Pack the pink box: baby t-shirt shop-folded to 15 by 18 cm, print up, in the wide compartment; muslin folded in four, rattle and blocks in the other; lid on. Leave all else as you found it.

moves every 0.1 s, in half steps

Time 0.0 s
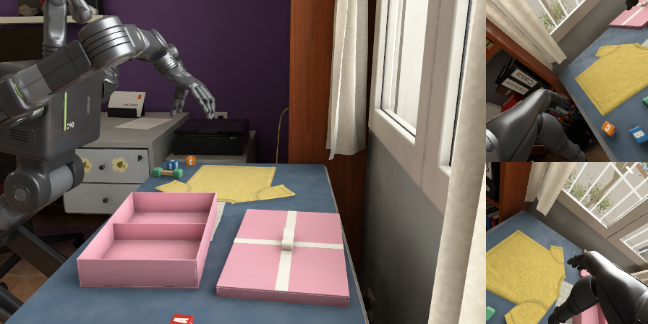C516 R462556574500600500598500478096t515488623i521606624m504606625r487607622l472604602e426504501 L456566650500600500402500522096t515512623i521394624m504394625r487393622l472396602e373513708

R498498499 L499498497m500501500r500501500
R494504498500498500500t500506501i500494501m500494500r500494500l500496502 L500502493t500494501i500506501m500506500r500506500l500504502
R486516500500494500500t500511501i500489501m500488500r500488500l500491504 L503510488t500489501i500511501m500512500r500512500l500509504
R478526501500490500500t500512501i500488501m500488500r500488500 L506518480500502500500t500488501i500512501m500512500r500512500
R473532502500488500500t500513500i500488500m500488500r500488500 L510522473t500487500i500512500m500512500r500512500
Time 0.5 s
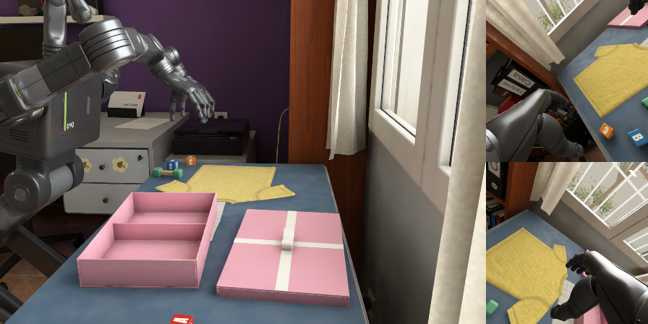C516 R459560575500600500599500483079t515500624i521593626m504594625r488594622l472596606e426506500 L457569647500600500403500523078t515500624i521407626m504406625r488406622l472404606e377514708

R469538504500486500500t500512500i500489500m500488500r500488500l501495503 L511526471500502500500t500488500i500511500m500512500r500512500l501505503
R466542505500484500500t500502500i500501500m500499500r500494500l501493503 L510528469500502500500t500498500i500499500m500501500r500506500l501507503
R465544504500484500500t500514500i500494500m500496500r500494500l501490502 L511530467t500487500i500506500m500504500r500505500l501510503
R465544504500484500500t500503500i500497500m500497500r500498500l500494501 L512532465501502498500t500498500i500503500m500503500l500506501
R464546505502484501500t500503500i500497500m500495500r500498500l500497500 L512532465500504500500t500497500i500503500m500505500l500504500
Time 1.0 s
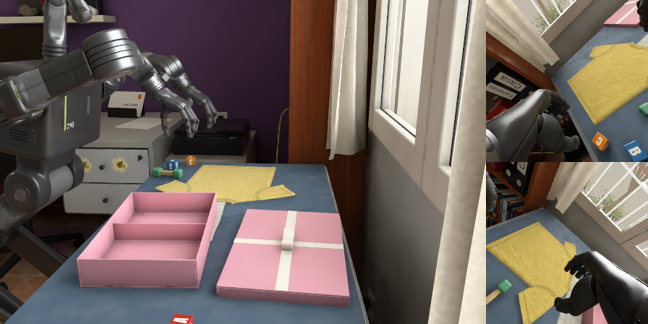C516 R450572576500600499600500497056t515513625i521584626m504585625r488584622l473586609e428510498 L461577639500600500403500524057t515488625i521416626m504415625r488416622l473414609e390524710

R464544505502484501500t500504500i500498500m500498500r500499500 L511530467t500496500i500502500m500502500r500501500
R466540505500484500500t501520497i500491499m500495499l500499500 L510528469500502500500t501480497i500509499m500504499
R469538504500486500500t500498500i500499500m500499500 L509526470501502498500t500501500i500501500m500501500
R472534504501486498500i500501500 L508524472i500499500
R476528501500488500500 L507520478500502500500
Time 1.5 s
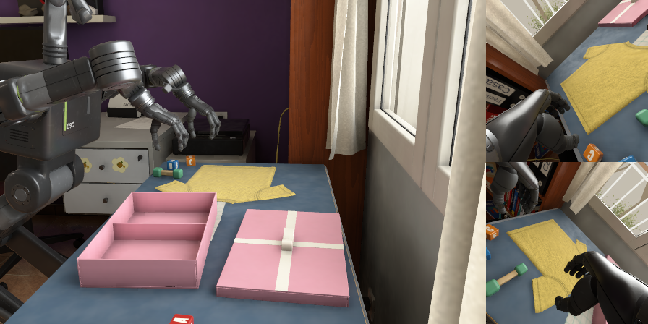C516 R442582578500600500599500511053t515514625i521582626m504582625r488583622l473585609e429516498 L464585632500600500404500526053t515486625i521418626m504418625r488417622l473415609e402540709

R483518501 L503512483
R490508501500498500500t500499500
R496500500
hold
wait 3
R498496496 L498496499
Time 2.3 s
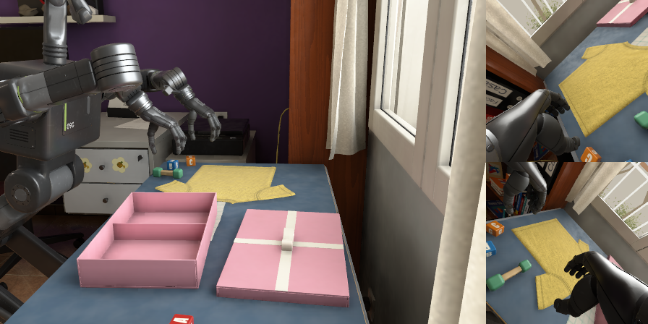C516 R441584578500600500599500513056t515511625i521582626m504583625r488583622l473585609e430517499 L464586631500600500404500527055t515488625i521418626m504418625r488417622l473415609e404544708

hold
hold
hold
R498508499t500503500i500497500m500497500r500497500l500496500 L498506496t500497500i500503500m500503500r500503500l500504500
R497520501t500509500i500491500m500491500r500491500l500491500 L500516493t500491500i500509500m500509500r500509500l500509500
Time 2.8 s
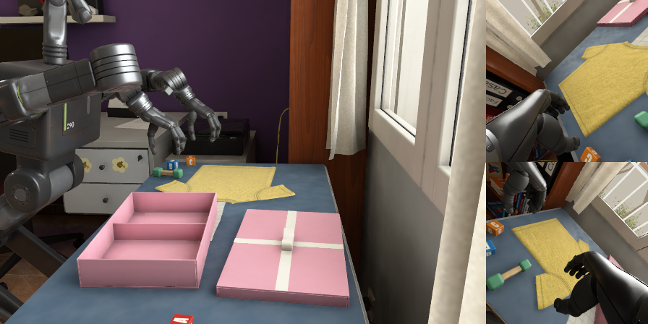C516 R441585578500600500599500513053t515513625i521580626m504581625r488581622l473582609e430518498 L464587631500600500404500527052t515487625i521420626m504419625r488418622l473418609e404544708

R497530501500502500500t500501500i500499500m500498500r500494500l500495500 L499524490t500488500i500512500m500512500r500512500l500512500
R497534501t501512498i500494499m500497499r500494500l500495500 L501528491t500489500i500511500m500511500r500512500l500510500
R498538499500502500500t500501500i500497500m500497500r500498500 L500532488501498498500t500495499i500503499m500502499r500507500
R497540501t500504500i500495500m500495500r500495500l500496500 L500534488t501483495i500510497m500505498
R496538500500502500500t500502500i500496500m500496500l500497500 L500534488500498500500t500498500i500502500m500502500r500501500
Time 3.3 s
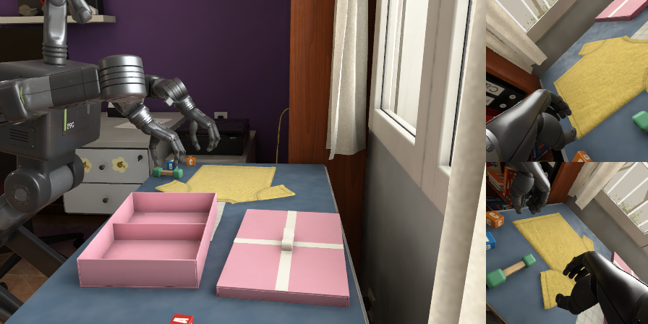C516 R440595578500600500599500511038t515520624i521573625m504574625r488572622l473574609e432524501 L465596628500600500403500526020t516468622i521435624m504432624r488432622l473430609e407550706

R496536500501502498500t500506499m500499499 L501530491t501490498i500506499m500504500
R498530499501502498500t501521495i500489498m500495499 L498526492t499506502i500497501m500500501
R498526499500502500500t500501500i500499500m500500501 L500520493
R498514499t501511498i500493499m500495500 L500510496
Rt499490503i500505501m500500501
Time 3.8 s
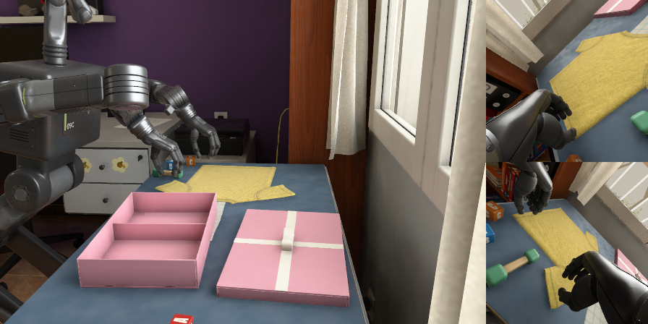C516 R440602578500600500600500510019t516533622i521565625m504570625r488571622l473573609e433529503 L465602627500600500403500525025t515473624i521433625m504433625r488432622l473430609e408554705

Rt499492502
Rm500501500
L497498498
R498502499 L497502498
R498508499501500498500 L498508499
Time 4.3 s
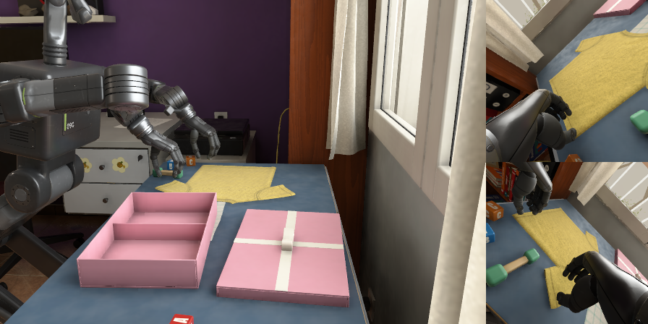C516 R440602578500600500600500510032t514523625i521570625m504570625r488571622l473573609e433529503 L465602627500600500403500525025t515473624i521433625m504433625r488432622l473430609e408554705

R497512501 L498512499
R496514500 L499514497499500497500
R497516498501500498500 L499514497
R497518498 L497516498
R498516499499500497500 L497516498
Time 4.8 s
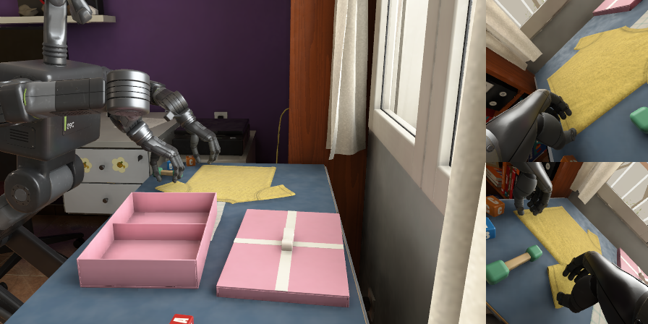C516 R440607578501600501600499510032t514523625i521570625m504570625r488571622l473573609e434532503 L465607627501600500403501525025t515473624i521433625m504433625r488432622l473430609e407556705

R498516499 L498516499499500497500
R498514499 L498512499
R497510498501500498500 L498508499
R497504498 L498504499
hold
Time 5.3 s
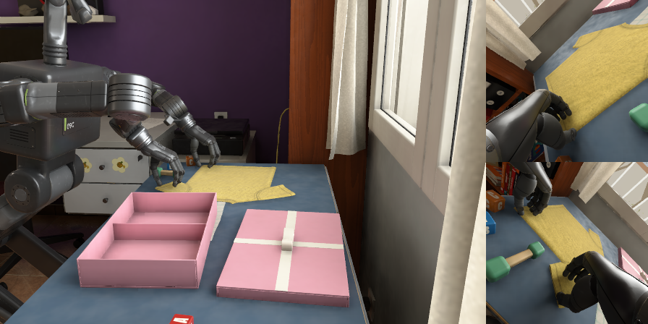C516 R440610578503600500599497510032t514523625i521570625m504570625r488571622l473573609e434534504 L465610627502600499403502526025t515473624i521433625m504433625r488432622l473430609e407557705

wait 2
R498500499 L498500499
R498504499 L498502499
R498506499 L497504498
R498504499 L498504499
Rt501500500
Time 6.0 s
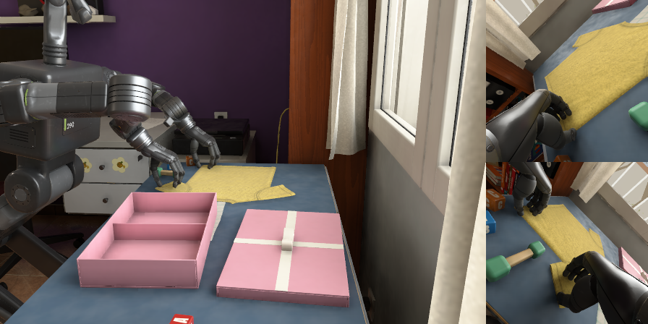C516 R440610579503600500599497510032t514524625i521570625m504570625r488571622l473573609e434535505 L465611627502600499403503525025t515473624i521433625m504433625r488432622l473430609e407557705

hold
hold
R503502499t501505500i500495500m500495500r500495500l500495500 L501500498t500495500i500503500m500504500r500505500l500505500
R506502499 L504500498
R506502499i500495500m500495500r500495500l500495500 L505500496i500503500m500505500r500505500l500505500
R506502499t500505500i500495500m500495500r500495500l500495500 L505500496t500496500i500504500m500504500r500505500l500505500
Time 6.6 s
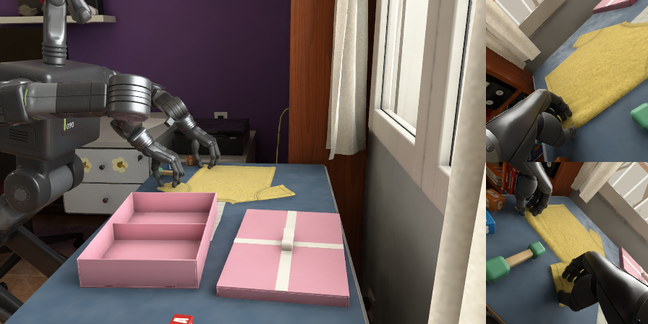C516 R441611579502600500599498510024t515527625i521565625m504565625r488566622l472568609e434535504 L466611627502600499403503525018t515469624i521436625m504437625r488437622l472435609e407558705

R508502498t500505500i500495500m500495500r500495500l500495500 L505500496t500496500m500504500r500505500l500505500
R508502498t500505500i500495500m500495500r500494500l500495500 L505500496t500496500i500503500m500504500r500505500l500505500
R508502498t500506500i500495500m500495500r500494500l500495500 L507500497t500495500i500503500m500504500r500505500l500505500
R507502497t500506500i500495500m500495500r500494500l500495500 Lt500495500i500503501m500504501r500505500l500505500
R507502497t500506500i500494500m500495500r500494500l500495500 L504500498t500495500i500503501m500504501r500506500l500505500
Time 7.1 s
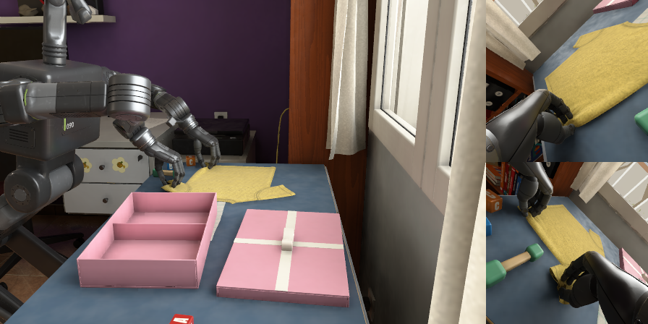C516 R442610579502600500599498510010t515533625i521558626m504558625r488557622l472560609e434535504 L468611626502600499403502525006t515464625i521442625m504443625r488445622l472443609e408559704

R506502499t500506500i500494500m500495500r500494500l500495500 Lt500495500i500504500m500505500r500506500l500505500
R506502499t500506500i500494500m500495500r500494500l500495500 Lt500495500i500505500m500506500r500506500l500505500
Rt501507500i500493499m500495500r500494500l500495500 Lt500493500i500505500m500506500l500505500
Rt501508499i500494498m500495499l501495500 Li500506500m500506500
Rt501506499i500496499m500499500l501495500 Li500507499m500501499
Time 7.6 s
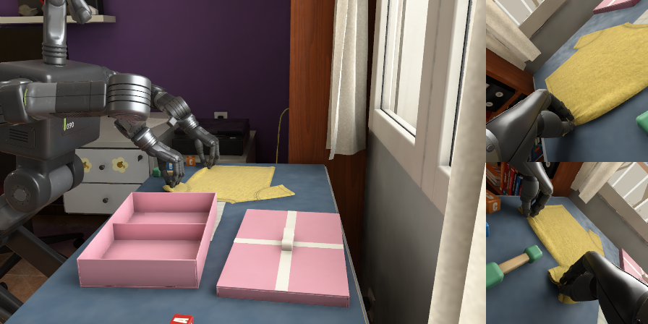C516 R443610579503600500599497510000t514538626i522552626m504551626r488548622l472552609e434534504 L468610626503600499403503525000t515461626i521447626m504448627r488452622l472450609e408559704

R499504497t502520492i498488495m500495497 Lt501488496m500504498r500501500
Rt505534483i497480491m501491495 Lt502470488i498516493m501510495
Rt507544474i497474487m501488493 Lt505456477i497523489m501515493
Lt506451473i498525487m501515492
hold
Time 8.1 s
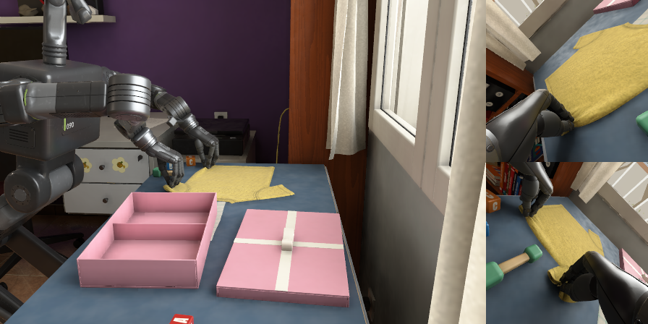C516 R443611579503600500599497510000t514542624i522552626m502550625r488547622l473549609e434535504 L468610626503600499403503525000t514459626i521451625m505449626r488453622l472451609e408559704

Lt507453474i497523488
Rt507540476 Li497523488
Lt508464478
hold
R501498498 L498500499
R502482497501502506500 L501494498501500506500
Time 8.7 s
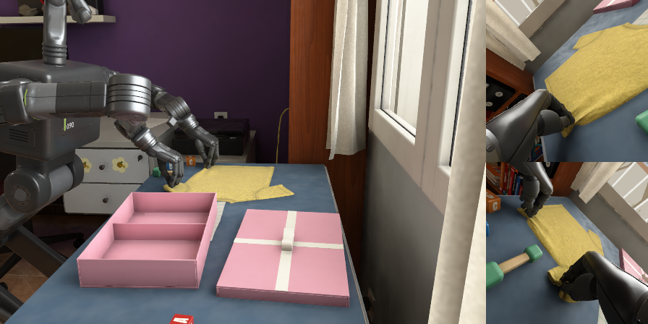C516 R443611579503600500599497510000t514543624i522552626m502550625r488547622l473549609e434535504 L468611626502600499403502525000t513449623i521452625m504450626r488453622l472451609e408559704

R507464497502502508500 L503486499503500511500
R512458496501502510500 L504484498503500514500
R514460497501502510500 L505484496503500514500
R518462495503502511500 L507486497502500515500t508464477
R523464493503500511500 L507486497502500515500
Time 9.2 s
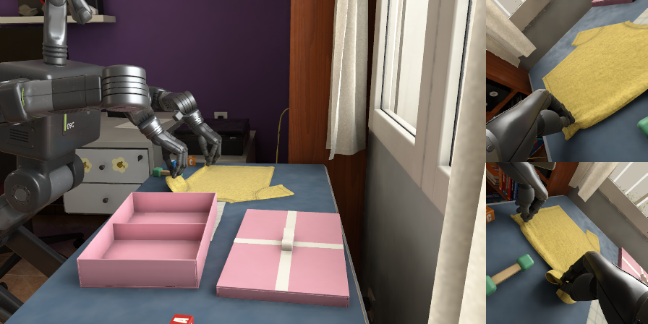C516 R447601578494600502599506508000t514543624i522552626m502549625r488547622l473549609e433528500 L469608626490600501404490525000t513449623i521452625m504450626r488453622l472451609e412562701

R528466494503500511500 L507488497503500514500
R530470493501502510500 L509490496505500515500
R533472492501502510500 L511490497505500515500
R538476493501502510500 L512490496503500514500t502508501i499498500m500500499r500496500l501496500
R540480492503502511500 L512492496503500514500t501508501i500498501m499499500
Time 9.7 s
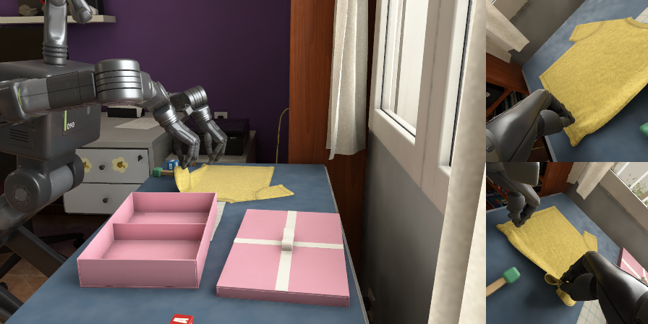C516 R455594577484599503598516507000t514543624i522552626m502549625r488547622l473549609e431525496 L471605626477597504406477525000t513450623i521451625m504450626r488452622l472450609e419566696

R541484491504500509500 L512494496502500515500
R542488489502500508500 L512494496502500515500t502496498i500505499m500502499l500499500
R539492491502502508500 L512494496503500511500t501500499i500502499m500501499
R522494495501502506500 L507496497501500506500t501503500i501500500m500499500
R507496497 L498498499501500503500t500505501i501498501
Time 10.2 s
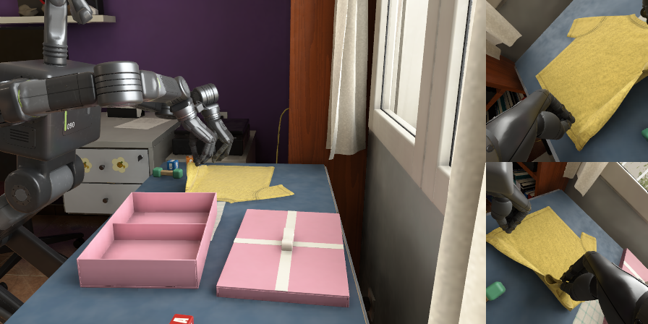C516 R465592575476597505597524506000t514543624i522552626m502549625r488547622l473549609e431526495 L474604625466594506409466524000t513453622i522451625m503450626r488449622l473447609e425568691

Lt500502500i501498501m499499501
L498496499
hold
hold
hold
